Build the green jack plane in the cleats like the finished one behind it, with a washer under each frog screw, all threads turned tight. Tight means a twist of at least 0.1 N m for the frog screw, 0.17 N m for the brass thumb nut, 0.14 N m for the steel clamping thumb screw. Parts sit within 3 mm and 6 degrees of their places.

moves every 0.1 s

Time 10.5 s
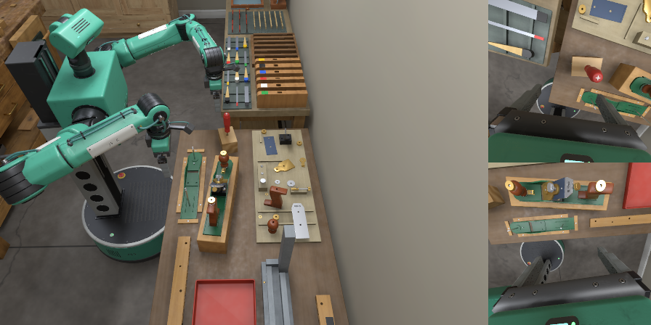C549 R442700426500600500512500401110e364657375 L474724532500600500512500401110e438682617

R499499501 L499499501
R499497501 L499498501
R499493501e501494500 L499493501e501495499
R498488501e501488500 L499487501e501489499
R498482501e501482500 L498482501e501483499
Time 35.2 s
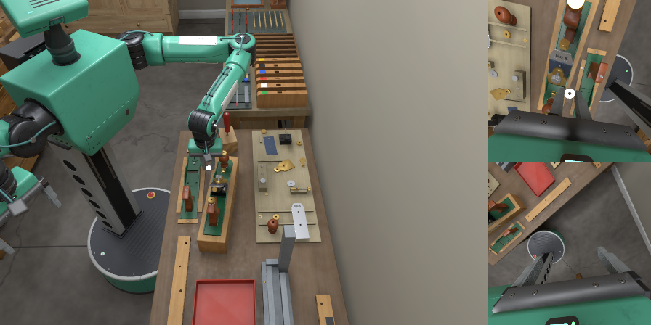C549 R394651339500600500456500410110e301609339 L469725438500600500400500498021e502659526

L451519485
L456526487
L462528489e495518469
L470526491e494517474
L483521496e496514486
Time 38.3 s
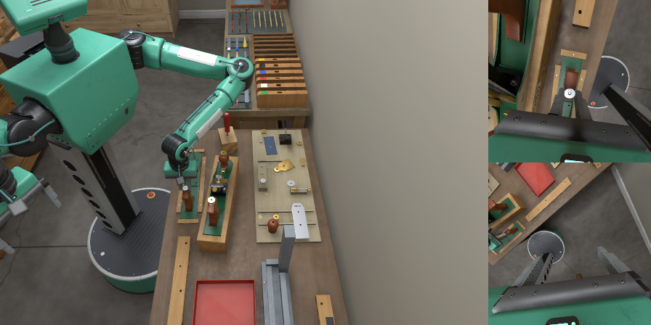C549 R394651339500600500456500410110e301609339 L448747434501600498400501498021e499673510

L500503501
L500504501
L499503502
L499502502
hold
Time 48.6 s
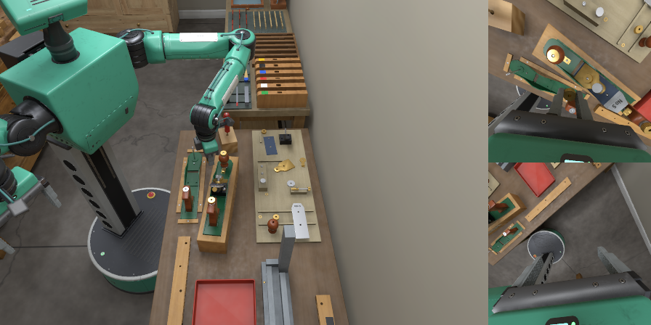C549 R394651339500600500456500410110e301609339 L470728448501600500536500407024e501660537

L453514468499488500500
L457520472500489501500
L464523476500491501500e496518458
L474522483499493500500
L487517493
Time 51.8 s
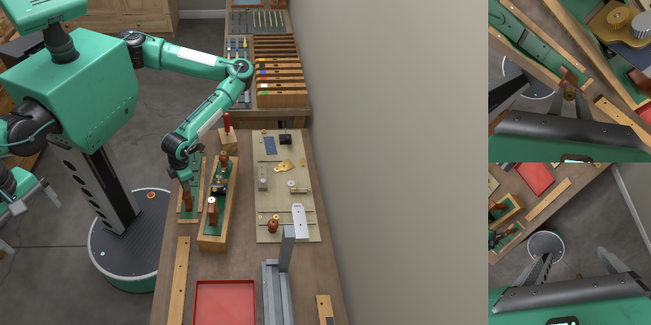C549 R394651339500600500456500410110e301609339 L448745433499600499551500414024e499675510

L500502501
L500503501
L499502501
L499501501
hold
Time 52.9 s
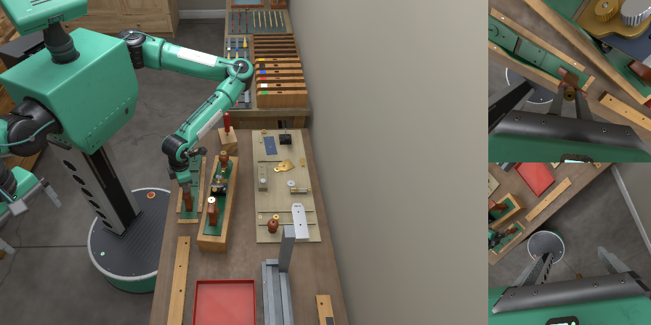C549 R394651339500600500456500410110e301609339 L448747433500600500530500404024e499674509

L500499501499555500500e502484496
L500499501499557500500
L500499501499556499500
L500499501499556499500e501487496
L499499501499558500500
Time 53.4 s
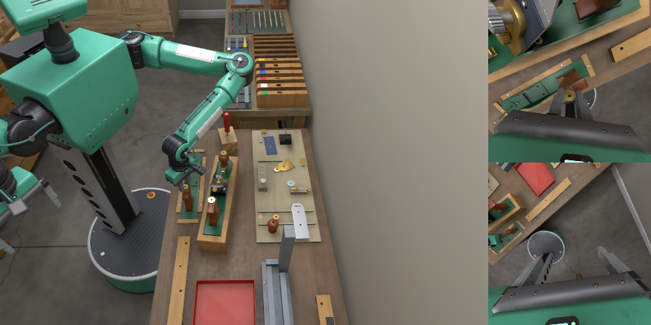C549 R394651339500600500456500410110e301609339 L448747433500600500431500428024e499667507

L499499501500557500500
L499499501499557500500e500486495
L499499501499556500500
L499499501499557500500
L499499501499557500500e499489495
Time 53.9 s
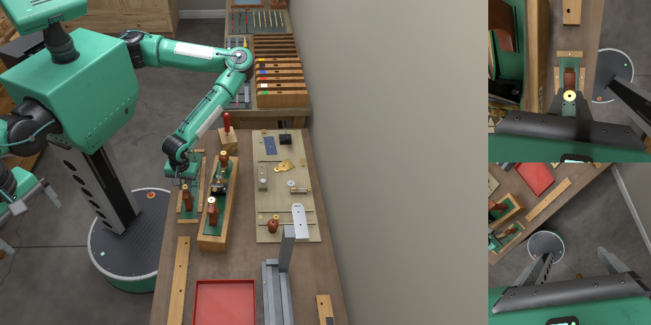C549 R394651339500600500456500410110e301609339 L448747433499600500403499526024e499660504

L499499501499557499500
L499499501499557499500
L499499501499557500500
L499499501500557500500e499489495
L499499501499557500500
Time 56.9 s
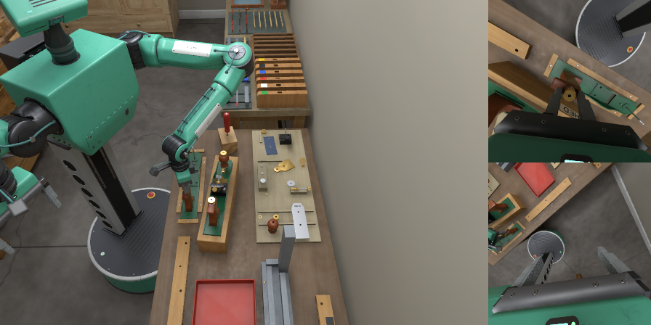C549 R394651339501600500456500410110e301609339 L448747433500600499456501590032e499655502

L499499501501445500500e502508503
L499499501501444500500
L500499501500444500500
L500500501500445500500e501512505
L500500501500444500500
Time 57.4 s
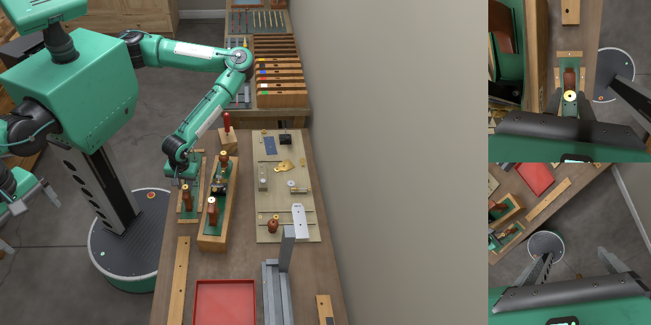C549 R394651339501600500456500410110e301609339 L449747433500600500400500507032e499660504

L499499501500445500500e500511503
L499500502500444501500
L499499501500444501500e500512505
L500499502500444500500
L500499501500444500500e499512503
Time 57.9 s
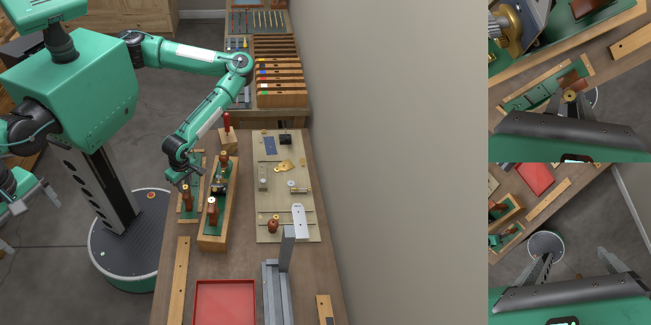C549 R394651339501600500456500410110e301609339 L449747433500600500444500417032e499667507

L499500501500444500500
L499499501500444500500e499512503
L499499502500444500500
L500499501500449500500
L500500501500468500500
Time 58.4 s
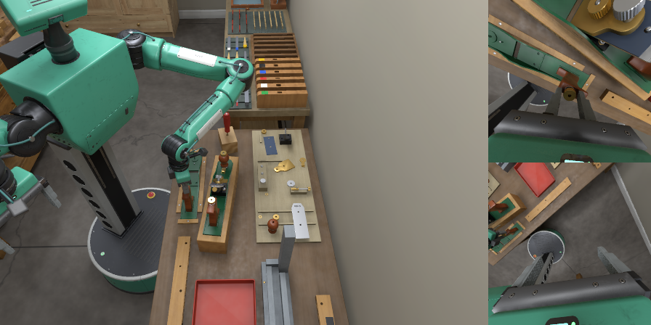C549 R394651339501600500456500410110e301609339 L448747433500600500537500407032e499674509

L500500501500492500487
L500500501500521500500e501491497
L499499501500545500500
L499499501499556500500
L500499501499557500500e501486496
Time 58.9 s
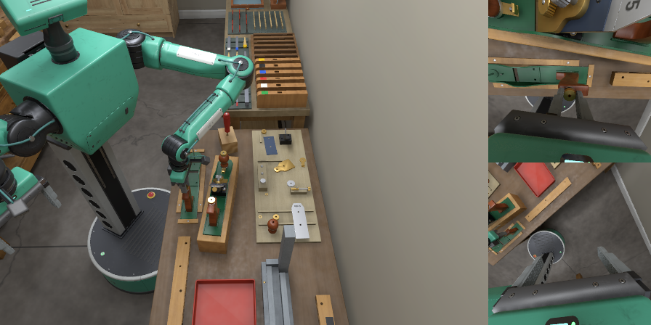C549 R394651339500600500456500410110e301609339 L448747433500600499477499403024e499671508

L500499501499557500500
L500499501500558499500
L500499501499557499500e499486492
L500499501499557500500
L499499501500557500500
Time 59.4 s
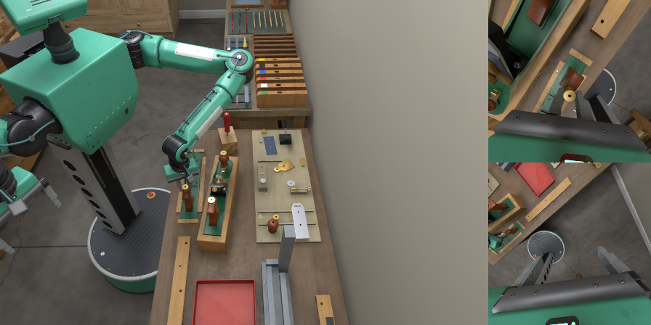C549 R394651339501600500456500410110e301609339 L448747433500600500404500474024e499663505

L499499501499557500500e499487494
L499499501499557500500
L499499501499557499500
L499499501499557499500
L499499501500557500500e499488495
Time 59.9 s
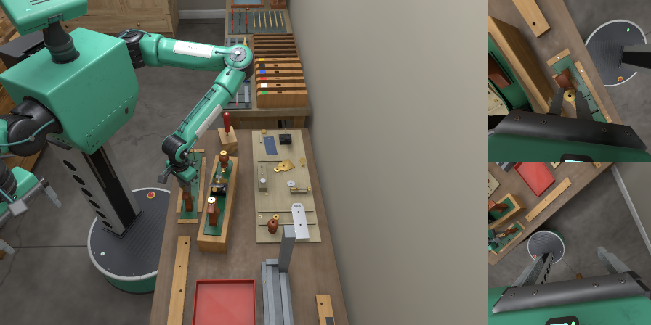C549 R394651339500600500456500410110e301609339 L448747433500600500431500572024e499657503

L499500501500556500500
L499500501499557500500
L499500501499557500500e499489496
L499500501499556500500
L499500501499557500500
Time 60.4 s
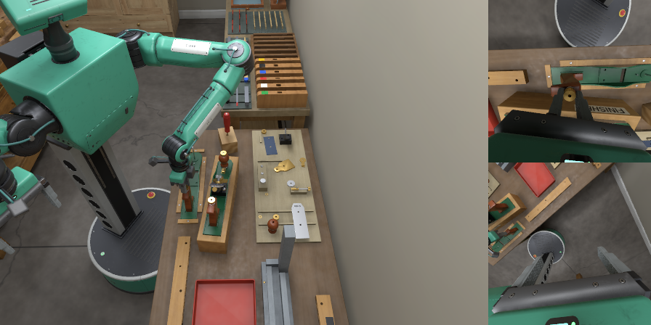C549 R394651339500600500456500410110e301609339 L448747433500600500529500596024e498651500

L499500501499557500500
L499500501499557500500e499492497
L499500501499557500500
L499500501499556500500
L499500501499557500500e498493496
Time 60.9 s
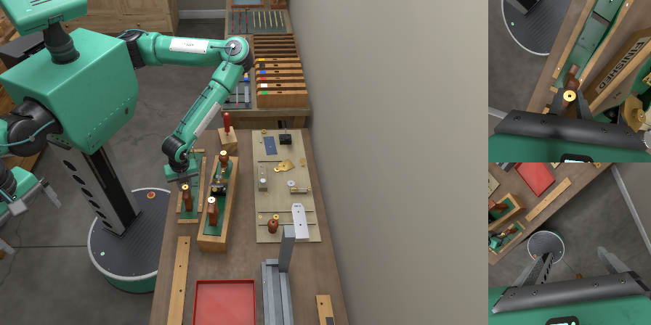C549 R394651339501600500456500410110e301609339 L448747433500600500598500521024e497647498

L499500501499558500500
L499500501499553500500
L499500501499533500500e499496498
hold
L499500502500502500500
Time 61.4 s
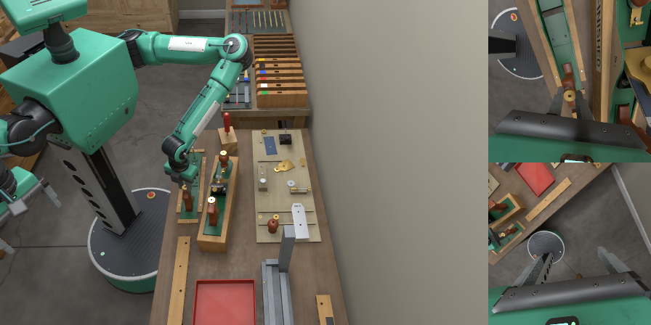C549 R394651339500600500456500410110e301609339 L448747433500600500592500460024e496644496

hold
hold
L499499501500500500500
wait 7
L499499501500496500510
L499499501500475500508
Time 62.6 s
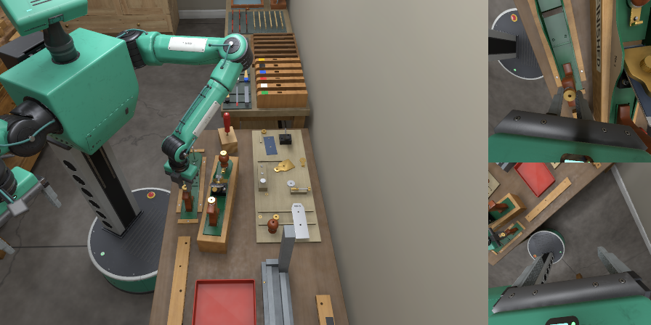C549 R394651339500600500456500410110e301609339 L448747433500600500592500461033e496644496

L500499501500454500500
L501499501500445500500e502507504
L501500502500444500500
L500499502500443500500e502507504
L499499501500443500500
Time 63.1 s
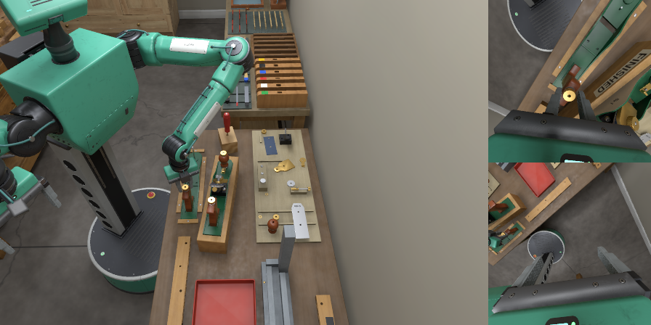C549 R394651339500600500456500410110e301609339 L449747433500600500584500554032e498648499

L499499501500443500500e502508504
L499500501500444500500
L500499501500442500500e501509503
L500499501501442500500
L499500502501443501500e501510503
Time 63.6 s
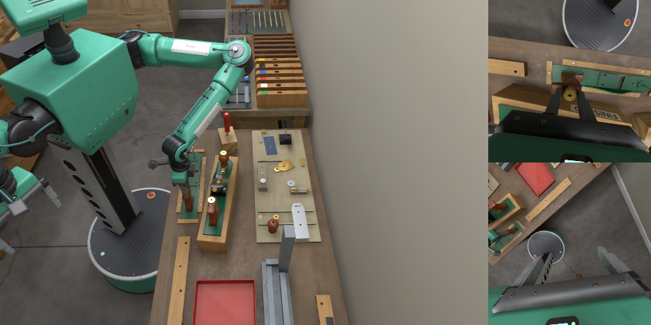C549 R394651339501600500456500410110e301609339 L449747433500600500493500600032e498653501

L499500501500444500500
L500499501500443500500
L500499501500443500500e500509503
L500499502500443500500
L499499501500443500500
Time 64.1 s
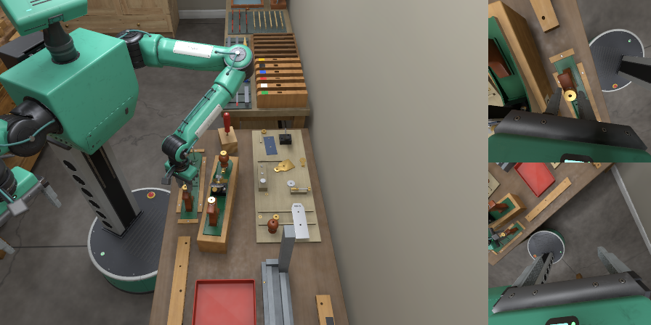C549 R394651339500600500456500410110e301609339 L449747433500600500409500541032e499658503

L499500501500444500500e501511504
L500499501500443500500
L500499501500444501500
L499500502500443501500e499512503
L499500502500442500500
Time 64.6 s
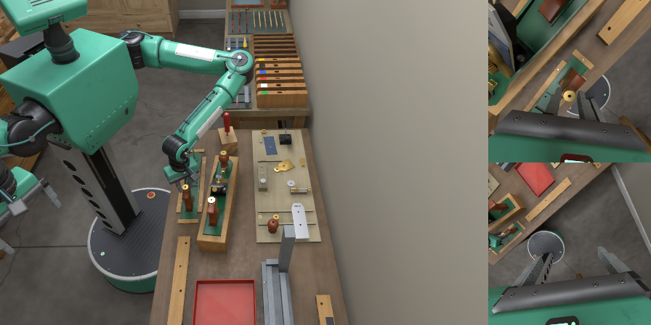C549 R394651339500600500456500410110e301609339 L449747433500600499419499441032e499664506

L500499501500443500500
L500499501500443500500e499512503
L500500501501443501500
L499499501500443501500
L499500502500447500500e499514505
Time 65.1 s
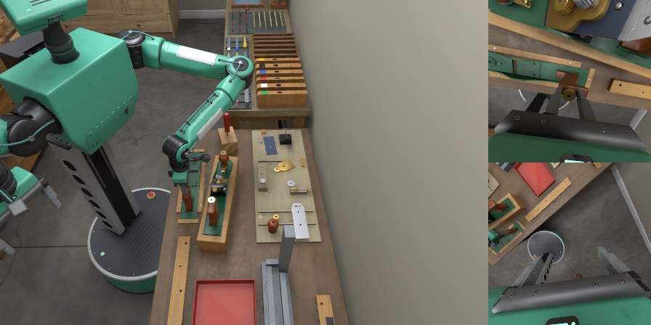C549 R394651339501600500456500410110e301609339 L448747433499600500514500401032e499672509

L500499501500467500500
L500499501500492500487
L499499501500522500500
L499499501499545499500e501488495
L499499501499555500500
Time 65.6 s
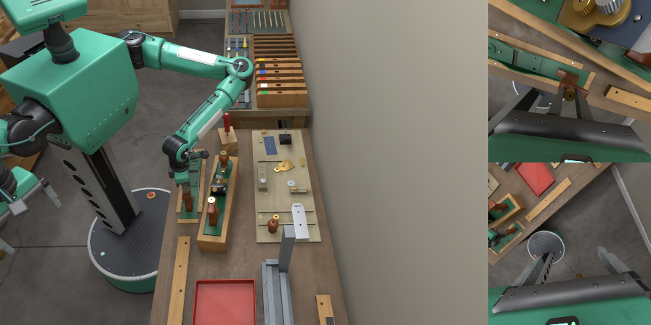C549 R394651339500600500456500410110e301609339 L449747433500600500509500400024e499671508

L499499501500557500500e501485494
L499499501499557500500
L499500501499558500500
L499500501499557499500e500486494
L499500501499557499500
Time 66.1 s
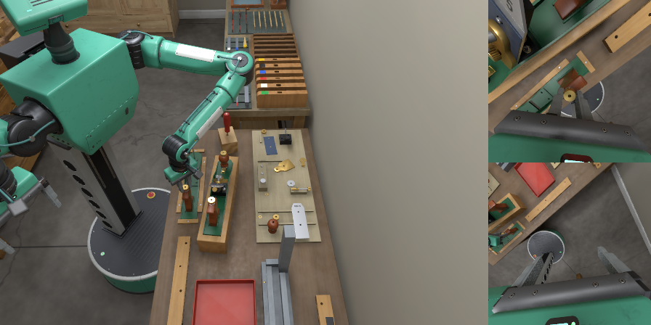C549 R394651339500600500456500410110e301609339 L449747433500600499417499444024e499664506

L499500502500558500500
L499500502500557500500e499488494
L500500502500557500500
L500500502500558500500
L500500502499557499500e499491496
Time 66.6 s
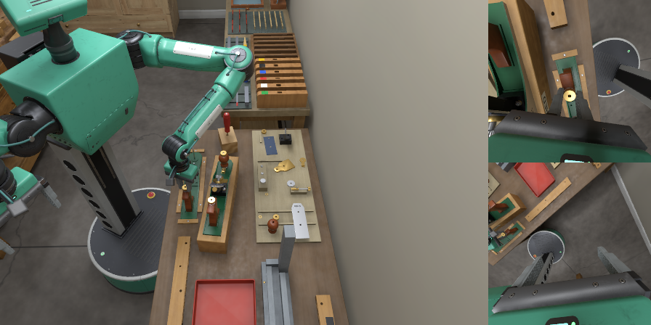C549 R394651339501600500456500410110e301609339 L448747433499600500411500546024e499658503

L500500501499557499500
L500500501500556499500
L500500501500557500500e499489495
L500500501499557500500
L500500501499557499500
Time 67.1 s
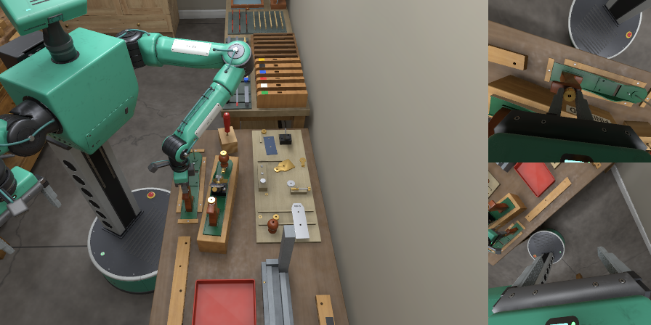C549 R394651339500600500456500410110e301609339 L448747433499600500497500600024e498652501

L500500501499557499500e499490496
L500500501499557500500
L500500501499557500500
L500500501499557500500e498493496
L500500501499558500500
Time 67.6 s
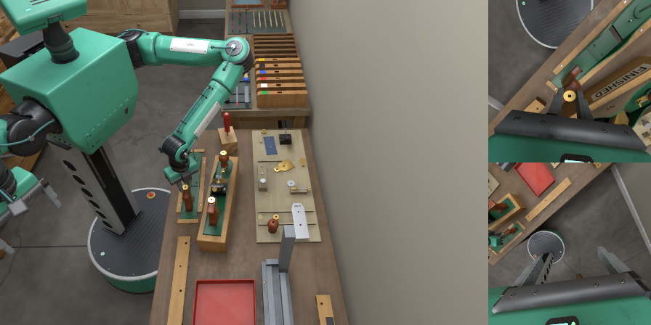C549 R394651339501600500456500410110e301609339 L448747433499600500586501551024e497648498

L500500501499557500500
L500500501499556500500e498493496
L500500501499554500500
L499500501499534500500
L499500501500512500500
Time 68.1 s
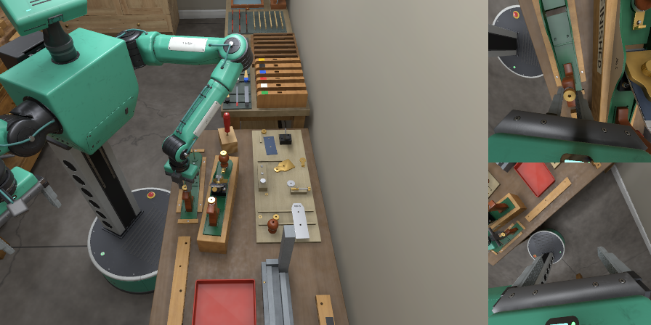C549 R394651339500600500456500410110e301609339 L449747433499600500592500462024e497644497

hold
hold
L499499501500476500510
L499499501500452500507e501505502
L500499501500443500500
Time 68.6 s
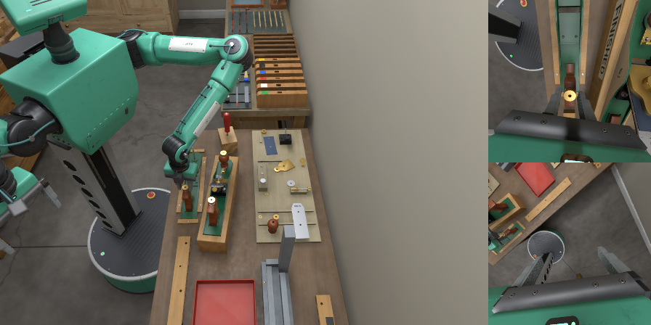C549 R394651339501600500456500410110e301609339 L448747433500600500600500494031e497645497

L500499501500444500500
L500499501500442500500e501507502
L499499501500443500500
L499499501500443500500
L499500502501443500500e501509502
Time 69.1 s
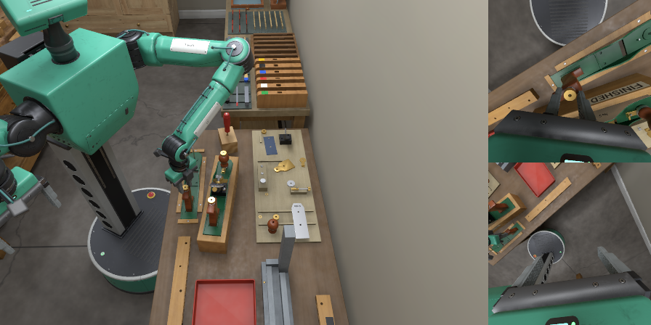C549 R394651339501600500456500410110e301609339 L448747433500600499554501584031e498650499

L500500502501443500500
L500499501500444500500
L500499501500444500500e502510505
L499500501500443500500
L499499501500443500500e501509503
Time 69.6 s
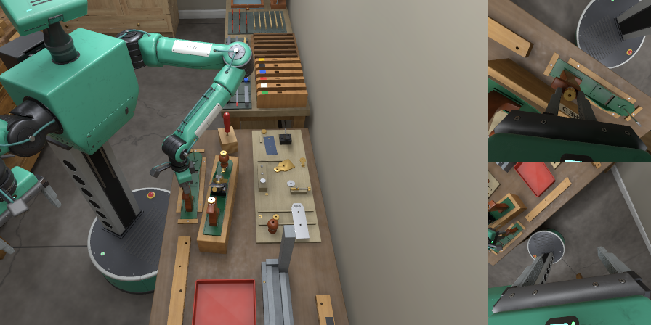C549 R394651339500600500456500410110e301609339 L449747433500600500451500587031e499655502

L499499501500444500500
L500499501500443500500e501510504
L500500501500443501500
L500500502500444501500e500512504
L500499502501443500500
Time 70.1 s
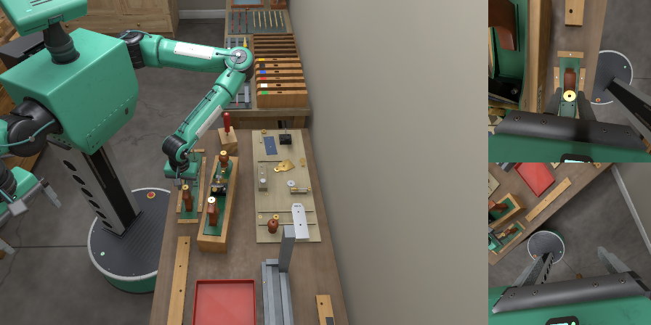C549 R394651339501600500456500410110e301609339 L449747433500600499400500500031e499660504

L499499501501443500500
L499500501500443500500e500510503
L500499501500443500500
L500499501500443500500
L499500501500443500500
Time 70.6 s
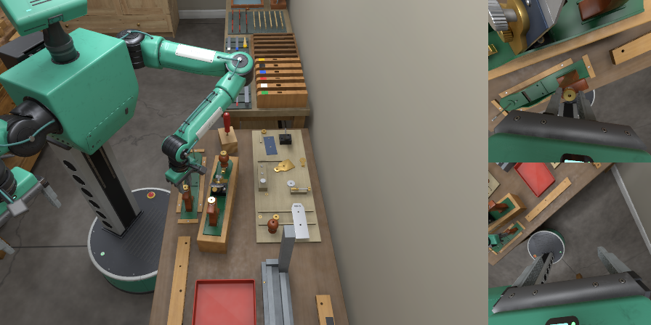C549 R394651339501600500456500410110e301609339 L449747433500600500452500412031e499667506

L499500502500443500500e499513504
L500499501500443500500
L500499501500447500500
L499499501500466500500e499509502
hold
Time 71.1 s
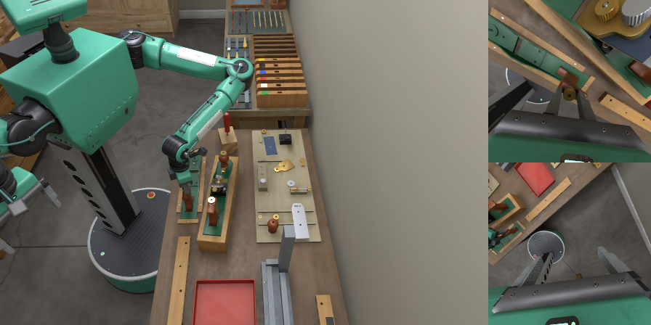C549 R394651339501600500456500410110e301609339 L448747433500600500541500409031e499674509

hold
L500499501499500500500
hold
hold
L499500501500524500469
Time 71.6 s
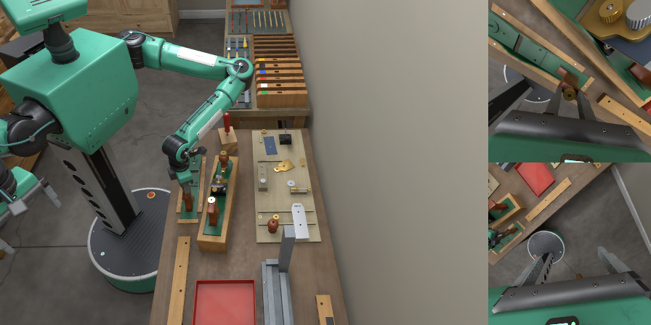C549 R394651339501600500456500410110e301609339 L449747433500600499543500409031e499674509

L499500501500547500500e501487494
L499500501500555500500
L500500501499557500500
L500500501499557500500e501486496
L500500501499556499500
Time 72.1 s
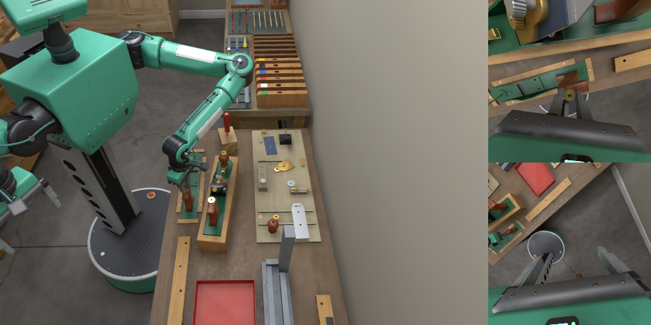C549 R394651339501600500456500410110e301609339 L448747433499600500448499414024e499667507

L500500501499556499500
L500500501499554500500e500488496
L500500501500541500500
L499500501500526500500
L499500501500520500500
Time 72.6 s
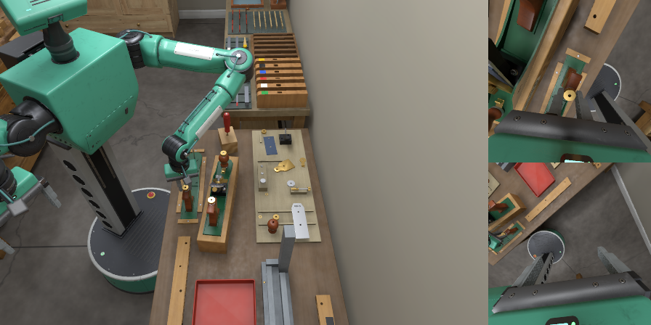C549 R394651339500600500456500410110e301609339 L448747433500600500402500480024e499661504

L499500501499519500500
L499500501499518500500
L499500501500521500500
L499500501500534500500e499490494
L499500501499548500500
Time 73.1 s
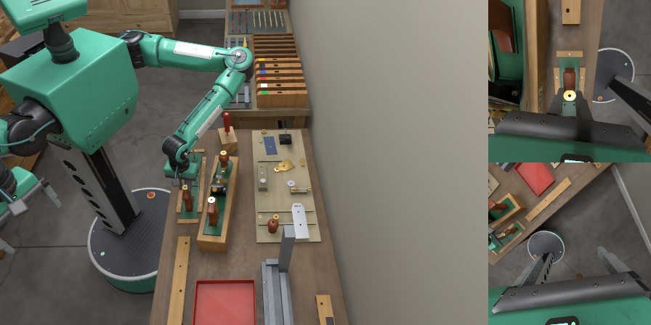C549 R394651339500600500456500410110e301609339 L449747433500600500403500524024e499658503

L499500501499555500500
L499500501499557500500
L499500501499557499500e499489495
L499500501499556499500
L499500501499556500500
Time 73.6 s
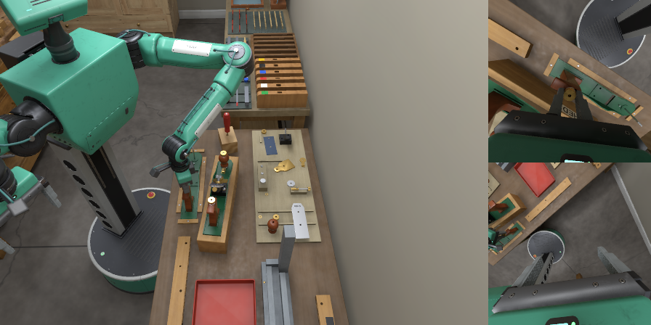C549 R394651339500600500456500410110e301609339 L449747433500600500472500596023e498653501

L499500501499556500500e498491495
L499500502499557500500
L499500502499554500500
L499500502500541500500
L499500502500527500500
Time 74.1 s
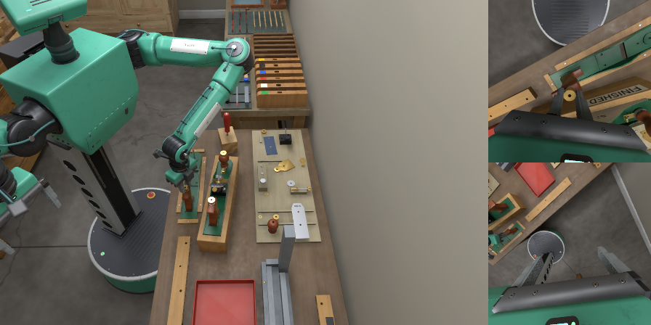C549 R394651339500600500456500410110e301609339 L449747433500600500563500578023e498649499

L499500502499520500500e499496498
L499500502499519500500
L499500502500518500500
L499500502500521500500
L499500502500534500500
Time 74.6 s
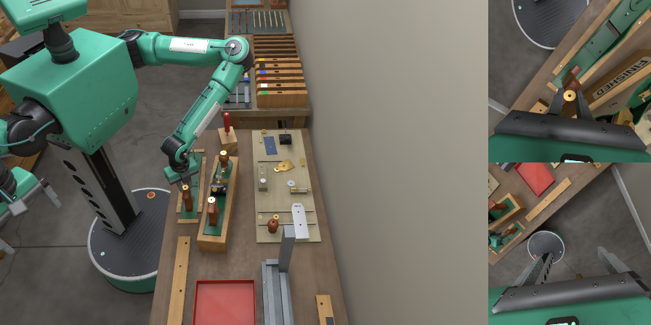C549 R394651339500600500456500410110e301609339 L449747433500600499587500549023e497647498

L499500502500548500500
L499500502500555500500e497493494
L499500502500553500500
L499500502499533500500
L499500502499512500500
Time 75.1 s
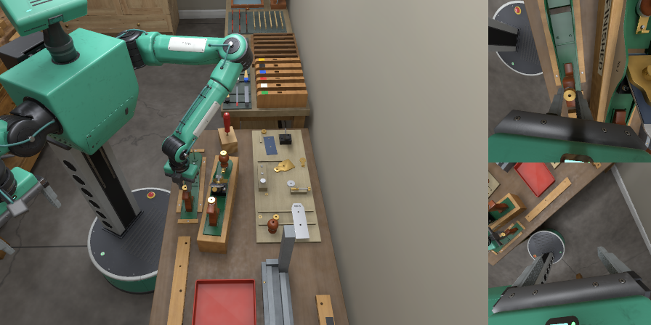C549 R394651339501600500456500410110e301609339 L448747433500600500595500468023e496644496

hold
hold
L499500502501476500510
L500500502501453500508e501506501
L500500501500444500500
